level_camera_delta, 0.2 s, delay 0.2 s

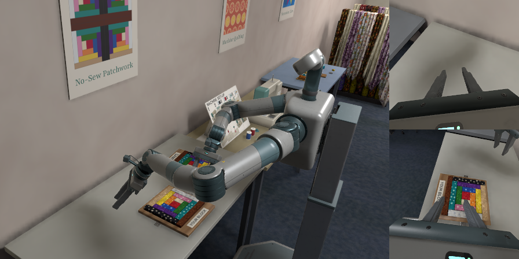R 71 978 1343, -33 78 -52, -85 -1 53, 60. L -263 974 1184, -57 82 -4, -7 0 100, 50. Base. Camera 1106, 3 46 89, 100 -7 0

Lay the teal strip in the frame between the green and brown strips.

R524473540500500500500 L500500500 B500500500
